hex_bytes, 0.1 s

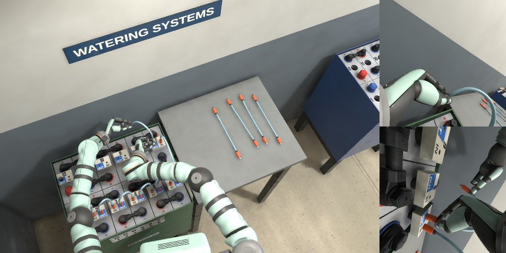R -132 1467 645, 69 53 50, -56 -5 83, 0, tips 13 34 104, 13 50 106, 6 38 52. L -228 1408 702, 93 29 21, 22 -2 -98, 0, tips 11 -29 106, 14 -45 106, 6 -38 52. Base. Camera 2394, 2 90 44, 100 -2 0

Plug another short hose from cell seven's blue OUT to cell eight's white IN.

7F47FA7FC800800800FFF800800800800800800800800800800800800800800800FFF800800800800800800800800800800800800
